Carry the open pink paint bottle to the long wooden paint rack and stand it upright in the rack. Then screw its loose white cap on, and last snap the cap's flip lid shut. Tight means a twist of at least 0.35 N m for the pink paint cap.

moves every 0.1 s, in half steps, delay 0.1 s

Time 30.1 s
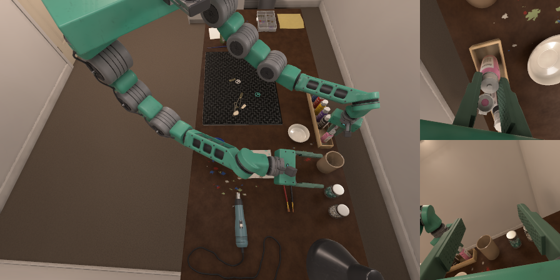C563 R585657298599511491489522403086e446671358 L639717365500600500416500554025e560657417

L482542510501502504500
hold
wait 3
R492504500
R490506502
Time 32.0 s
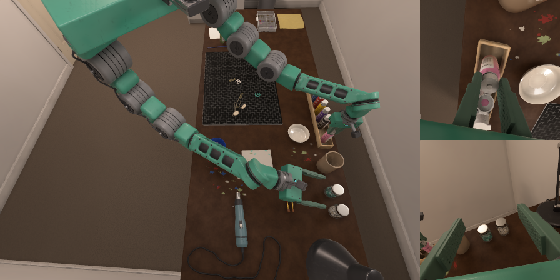C563 R589671282594529480478503402086e454662350 L639717364500600500400500496025e561656417

L501500501500396500500
L500500500500398500500
L501500499500408500500
L501500499500430500500
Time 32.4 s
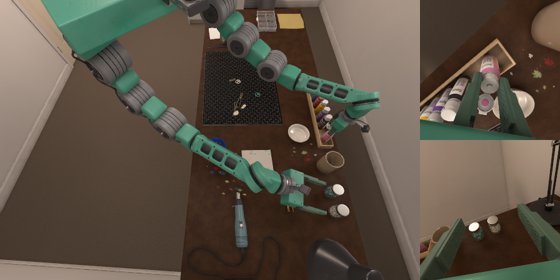C563 R589672279592531478477500403086e455662350 L639717364500600500426500432025e561656417

L501500501500452500514
L501500501500476500500
L500500500500492500500
hold
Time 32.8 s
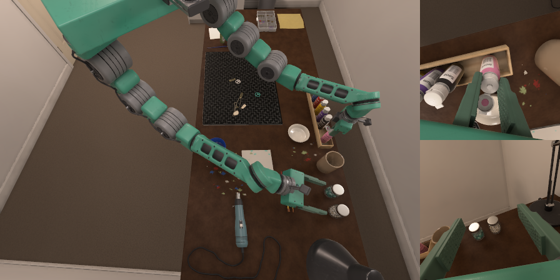C563 R589672280592531478477500403086e455662350 L640717365500600500449500414025e561656417

hold
hold
hold
hold
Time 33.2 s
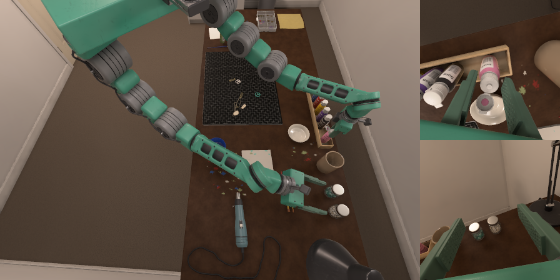C563 R589672280592531478477500403086e455662350 L640717364500600500449500414039e561656416

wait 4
R504500499
hold
hold
hold
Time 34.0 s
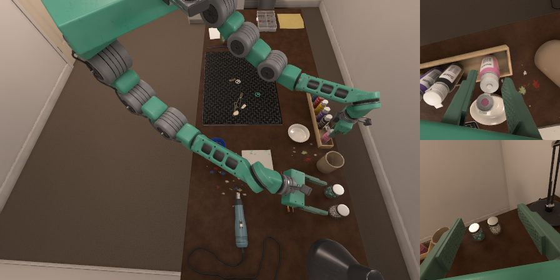C563 R590672279592531478477500403086e455661349 L640717364500600500449500414039e561656416

L499486501
R500500500 L500468500
L500440497
L496424493499502499500
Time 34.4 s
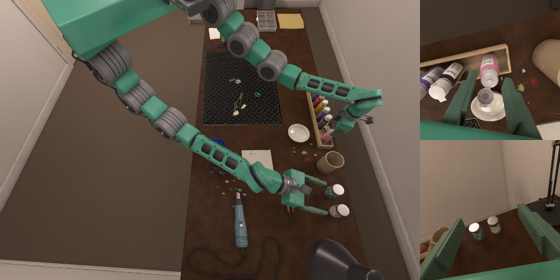C563 R590672279592531478477500403086e455661349 L640711364500600500449500414039e561655416

L480416475491506494500
L461424454486512492500
L444436434483520489500
L435440423479524485500
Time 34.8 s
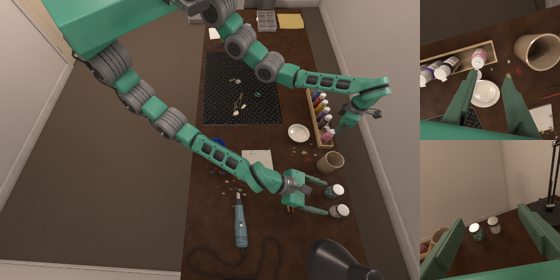C563 R590672279592531478477500403086e455661349 L633695356506599491442496418039e556658415

L432442417477524483500
R500500500 L431442416479522482500
L431440416477522481500
L431438416478524479500
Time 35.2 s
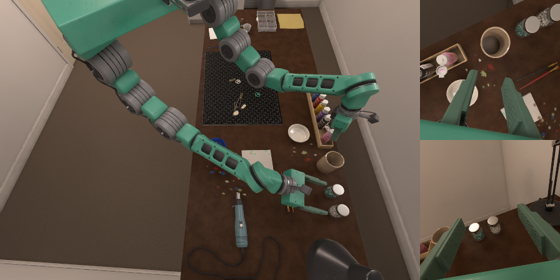C563 R590672279592531478477500403086e455661349 L619683339516595474429493430039e547664413

L432440417480524478500
L434440419480522478500
L438444426481520479500
L445452436484516482500
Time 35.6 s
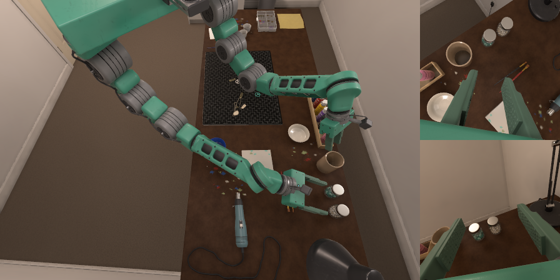C563 R590672279592531478477500403086e455661349 L605670322525587458418496443039e539667410

L460464450488512486500
L474474466491508489500
L487488485
L496496496499502499500
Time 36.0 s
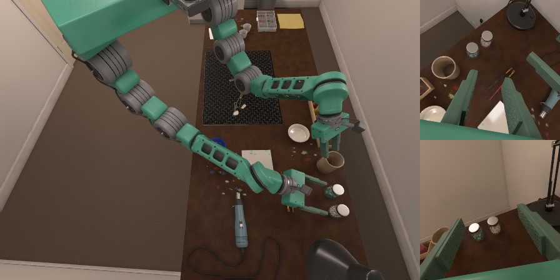C563 R590672279592531478477500403086e455661349 L599665315529582451414500449039e536668409

hold
L500500500
hold
B500500503
B500500513
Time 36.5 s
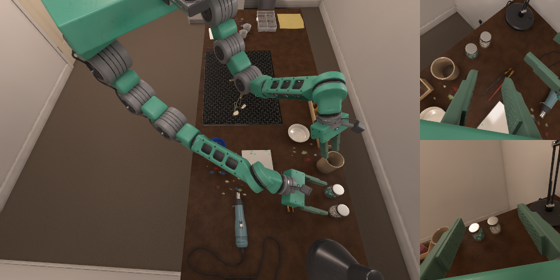C563 R590672279592531478477500403086e456661349 L599665315529582451414500449039e536668409

B500500528
B500500543
B500500555
B500500563
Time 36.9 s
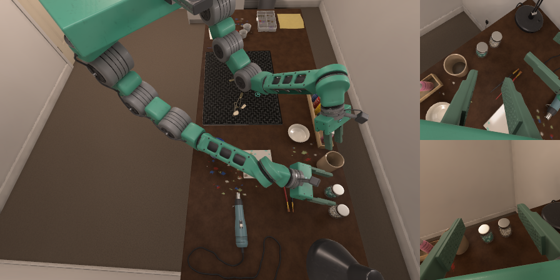C563 R602672293594531487487500401086e464661350 L608665329534582454419500441039e537668418

B500500569
B500500572
B500500573
B500500571
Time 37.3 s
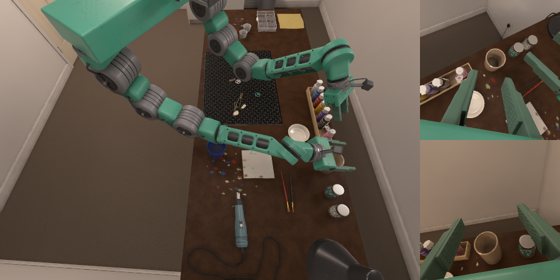C563 R628672330595531509510500401086e478661353 L625665367544582463435500424039e535668435

B500500564
B500500554
B500500541
B500500527
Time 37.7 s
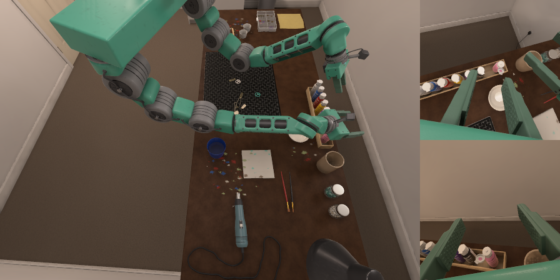C563 R640672358592531524525500403086e489661358 L631665393549582470448500415039e531668448

B500500513
hold
hold
hold
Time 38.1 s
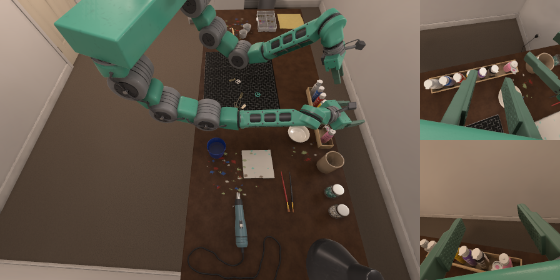C563 R642672364591531527529500404086e490661358 L632665399550582472451500413039e531668450

hold
hold
R500506500e500506500 L500506500e500506500
R500518500e500518500 L500518500e500518500
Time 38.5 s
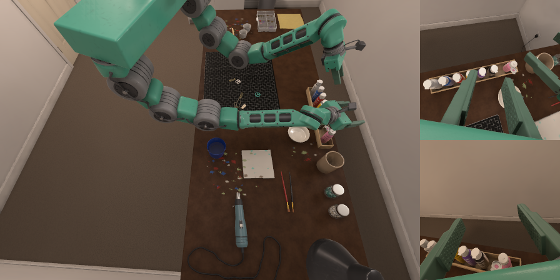C563 R642672364591531527529500404086e490661358 L632665399550582472451500413039e531668450

R500536500e500534500 L500536500e500534500
R500548500e500544500 L500548500e499544501
R500554500e500548500 L500556500e496550501
R500550500e500546500 L500550500e497548500
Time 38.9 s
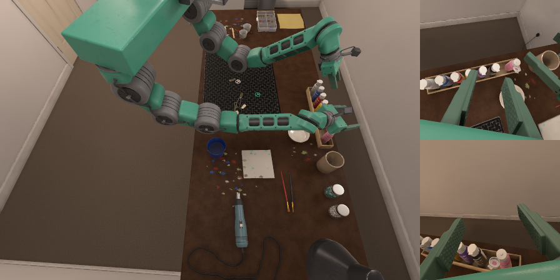C563 R642681364591531527529500404086e490670358 L632674399550582472451500413039e530676450

R500550500e500546500 L500548500e499548501
R500546500e500546500 L500544500e500546500
R500544500e500546500 L500544500e500544500
R500540500e500544500 L500540500e500542500
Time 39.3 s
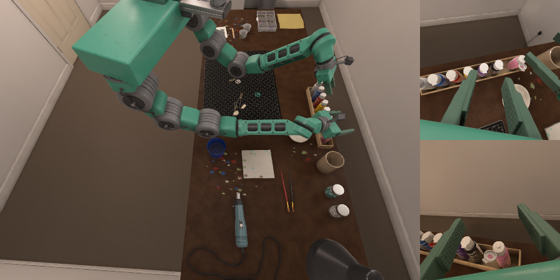C563 R642692364591531527529500404086e490679358 L632685399550582472451500413039e530686450

R500544500e500544500 L500544500e500544500
R500540500e500542500 L500542500e500544500
R500534500e500540500 L500534500e504540499
R500518500e500528500 L500518500e506526497
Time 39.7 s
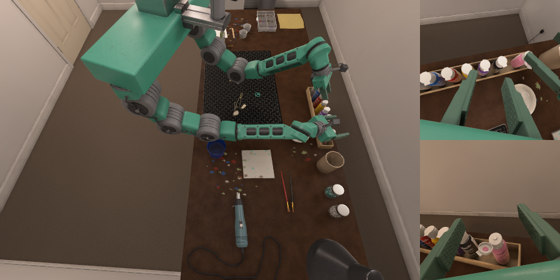C563 R642700364591531527529500404086e490688358 L632692399550582472451500413039e530695450

hold
hold
hold
L500502500
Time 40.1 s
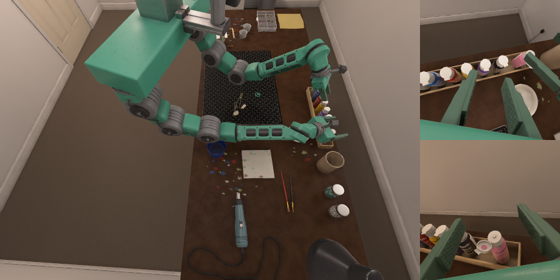C563 R642700364591531527529500404086e490689358 L632693399550582472451500413039e531696450

hold
R500504500
R503518503
R506536506500500500497
R507558507
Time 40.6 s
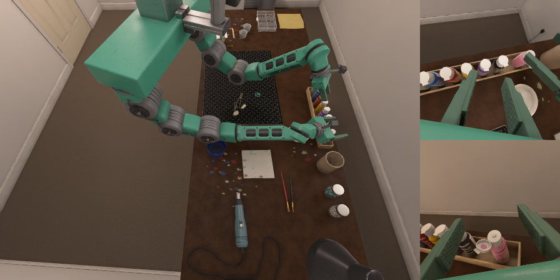C563 R642704365591531527529500404086e491690359 L632693399550582472451500413039e531696450

R509570506501498499494
R509578506
R507576501500500500484
R506556503
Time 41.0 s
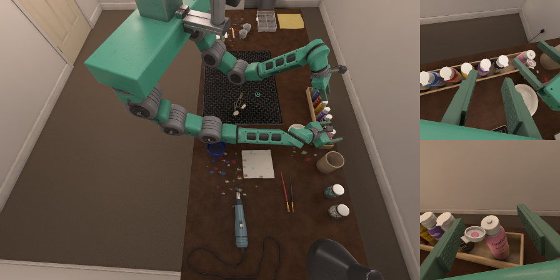C563 R644717366591531528529500404078e493691359 L632693399550582472451500413039e531696450

R504540501500500500460 L500502497
R503518500500500500460 L504506484499500499500
R499508499500500500460 L508512466499500496500
R499500499500500500460 L511520443496500493500
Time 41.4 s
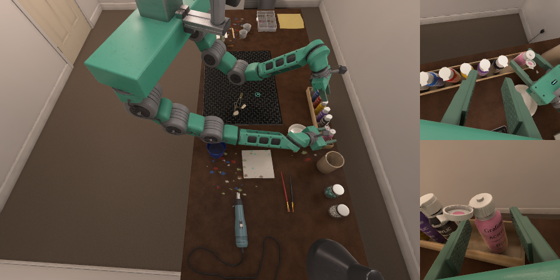C563 R644724366591531528529500404053e494691359 L633694397550582471451500413039e530696449

R500502500500500500460 L513526423494500489500
R500500500500500500460 L517534411493500487500
L517532408493498487500
R500498500 L519530409493498487500
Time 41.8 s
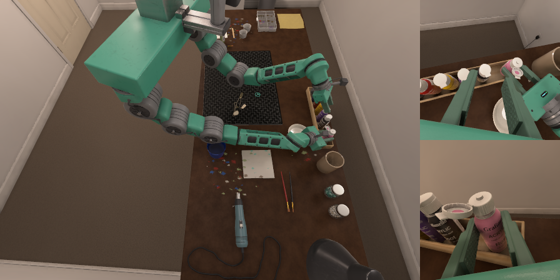C563 R644724366591531528529500404034e493691359 L636700379557576468451500413039e529696443

L516528415494500489500
L512522436494500492500
L508514457496500493500
L505508480
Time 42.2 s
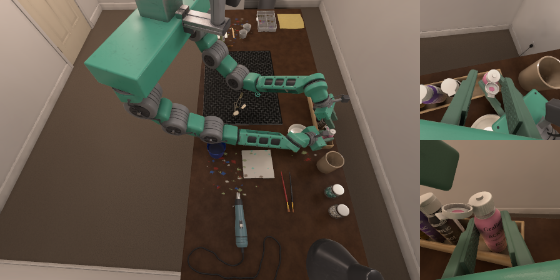C563 R644724366591531528529500404033e494691359 L639705366561571466452500412039e528694438

hold
hold
hold
hold
hold
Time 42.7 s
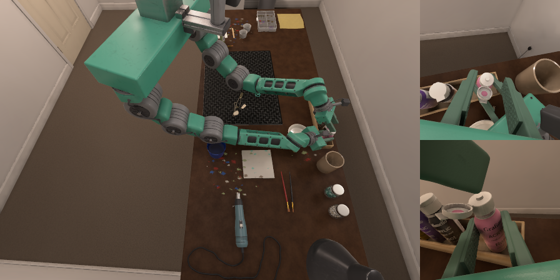C563 R644724366591531528529500404033e494691359 L639705365562571466451500413039e528694438

hold
L500500503
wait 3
L506512497
L508526494500500500497
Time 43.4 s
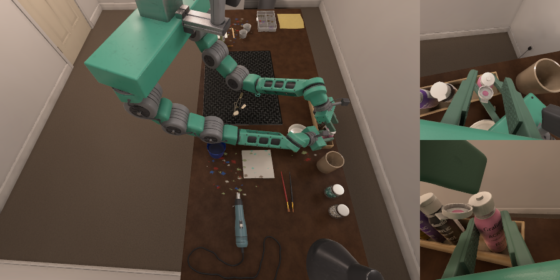C563 R644724366591531528529500404033e494691359 L639706365562571466451500413039e528694438

L511538494
L511540494
L510538493
L508532494
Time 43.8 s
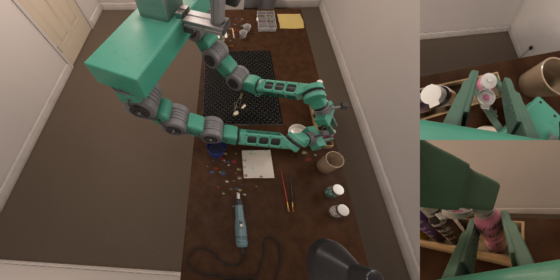C563 R644724366591531528529500404033e494691359 L641713364562571466451500413036e529695438

L504520496
hold
L501498499
L500498500500500500464
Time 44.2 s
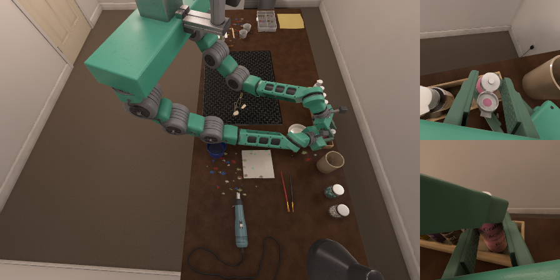C563 R644724366591531528529500404033e494691359 L642716363562571466451500413036e529695438

hold
L500500500
hold
hold
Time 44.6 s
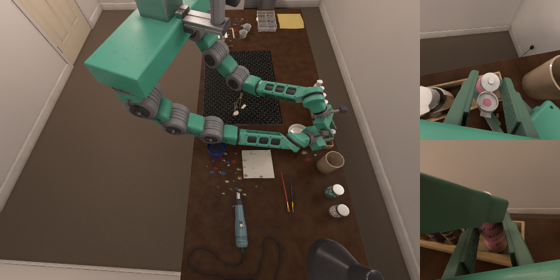C563 R644724366591531528529500404033e494691359 L642716363562571466451500413033e529695438

hold
hold
hold
hold
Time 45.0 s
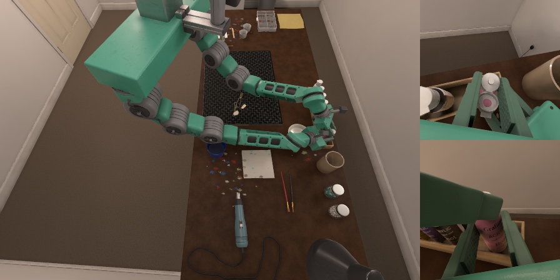C563 R644724366591531528529500404033e494691359 L642716363562571466451500413025e529695438

hold
hold
hold
R500500500500498500500 L500500500500502500500
R500500500500496500500
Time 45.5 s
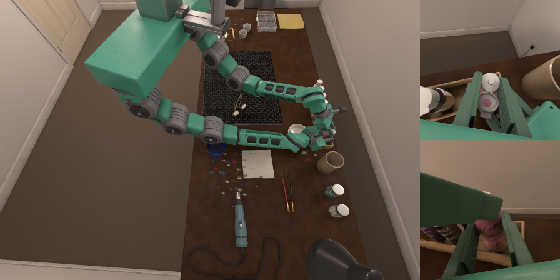C563 R644724366591531528530500405033e494691358 L642716363562571466451500413025e529695438

R500500500500494500500 L500500500500504500500
R500500500500492500500
R499500501500492500500 L500500500500506500500
R499498501500492500500
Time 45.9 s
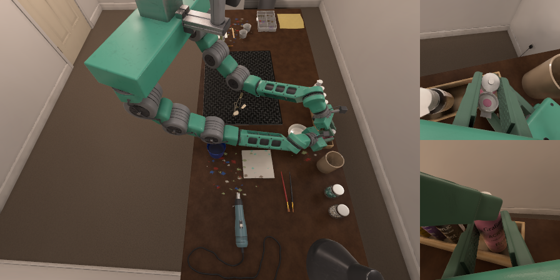C563 R644724366590531532534500406033e495690357 L642716363561571464449500414025e529695438

R500498503500492500500 L500498500500504500500
R499498501500492500500 L500498500500504500500
hold
R499500501500496500500 L500500500500504500500
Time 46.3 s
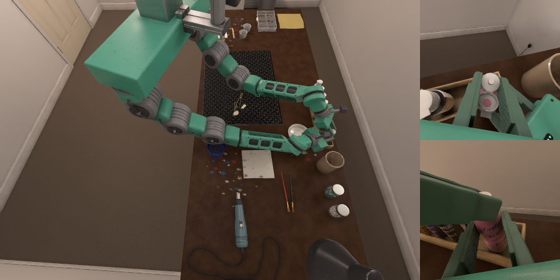C563 R644724366588531535537500407033e496689357 L642716363560571463448500415025e529695439

R499502501500496500500
hold
R500500500500496500500 L500500500500504500500
R499500501500494500500
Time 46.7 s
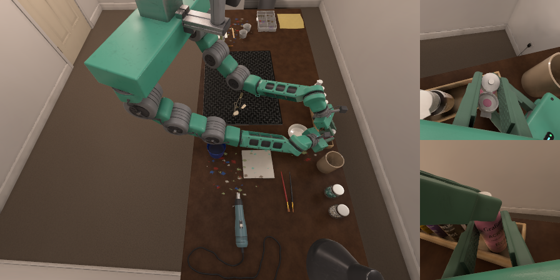C563 R644724366588531536538500408033e496689356 L642716363560571462447500415025e529695439

hold
R500498500500496500500
R500498500500496500500 L500498500500504500500
hold
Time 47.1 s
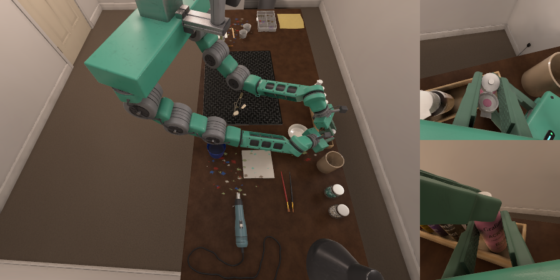C563 R644724367587531538540500408033e497688356 L642716363560571462447500415025e529695439

R499500501500496500500
R497500500500494500500
L499500499501504499500
hold
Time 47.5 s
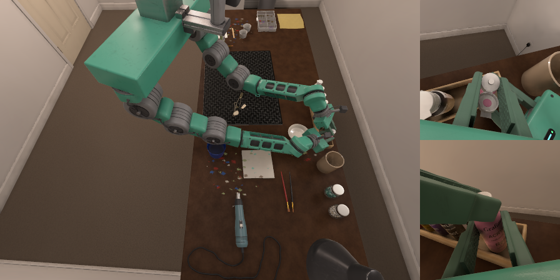C563 R644724367587531539541500409033e497688356 L642716363560571462446500416025e529695439

R499500501500496500500
R500500500500500500500 L500500500500500500500
hold
hold
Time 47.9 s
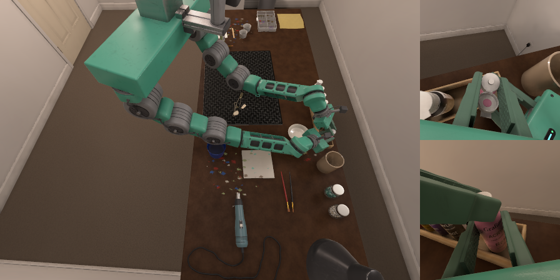C563 R644724367587531539541500409033e497688356 L642716363560571462446500416025e529695439

hold
hold
L500500500500500500512
hold
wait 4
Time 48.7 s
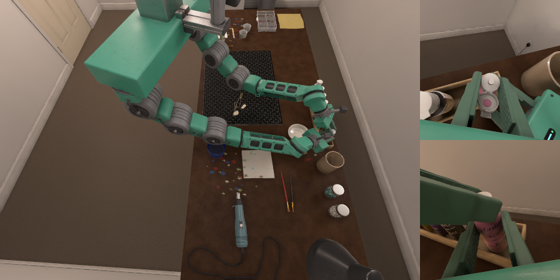C563 R644724367587531539541500409033e497688355 L642716363560571462446500416034e529695439

L499500501
L489498509
L478498514500498500500
L465498522
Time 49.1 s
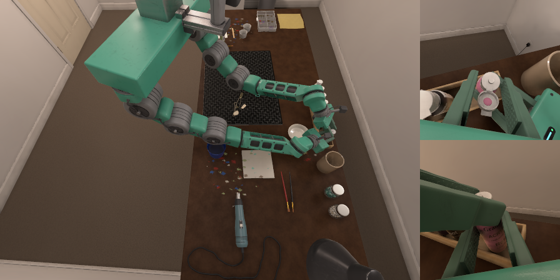C563 R644724366587531539541500409033e497688355 L641716364560570462446500416037e527697440

L459498525500496500500
L464496523
L471500519501498501500
L485498510
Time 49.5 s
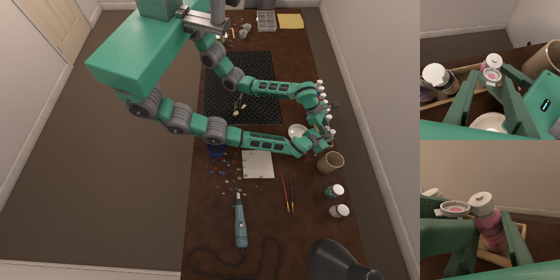C563 R644724367587531539541500409033e497688355 L633715368561570463448500414037e522703444

hold
L500500500
L500500500500500500463
hold
hold
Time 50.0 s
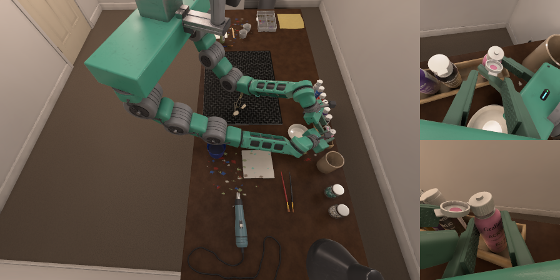C563 R644724367587531539541500409033e497688355 L632715369560571463448500414037e521703444

hold
hold
hold
hold
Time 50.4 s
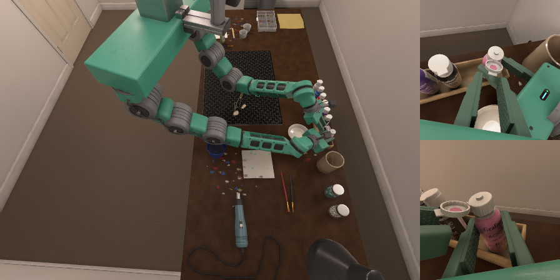C563 R644724367587531539541500409033e497688355 L632715369560571463448500414015e521703444

hold
hold
hold
L501500499
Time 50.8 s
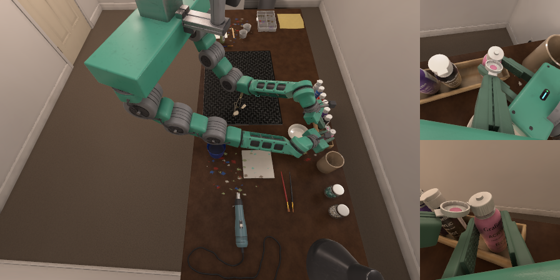C563 R644724367587531539541500409033e497688355 L632715369560571463448500414000e521703444

L508494494
L517484488
L521472487
L521470487
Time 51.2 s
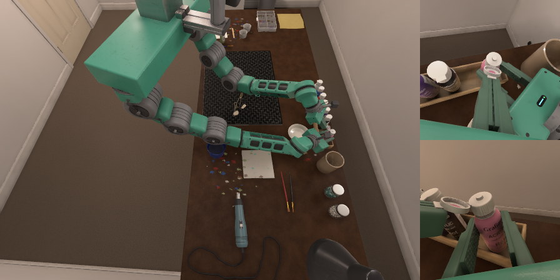C563 R644724366587531539541500409033e497688356 L635711367560571463448500414000e524700442

L525472486
L528480483
L532490478
L534498477
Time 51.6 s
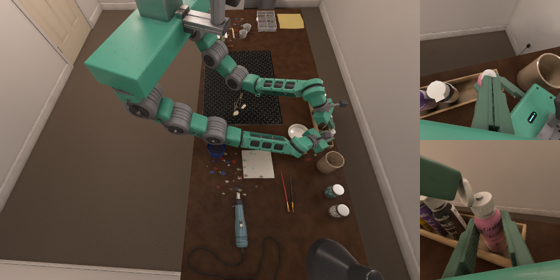C563 R644724367587531539541500409033e497688356 L640708364560571464448500414000e529694439

L531508480
L527516484
L514522491
L504522499
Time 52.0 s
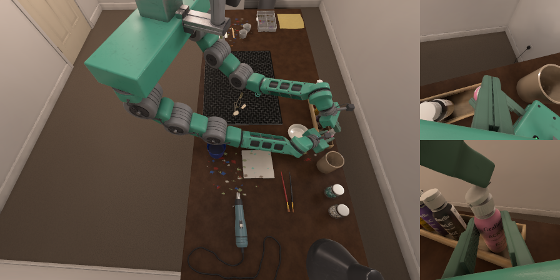C563 R644724366587531539541500409033e497688356 L646710361560571463448500414000e532689436

L496524501
L494530503
L493536504
L490538507
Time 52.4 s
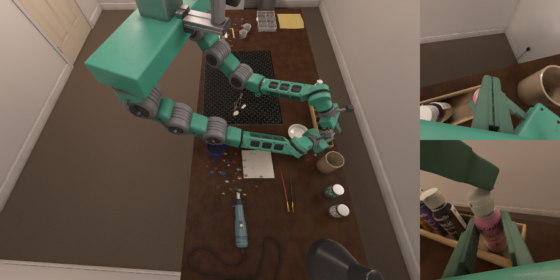C563 R644724366587531539541500409033e497688356 L646711360562569463448500414000e531691437

L489540506
hold
hold
L489526506
L487512507
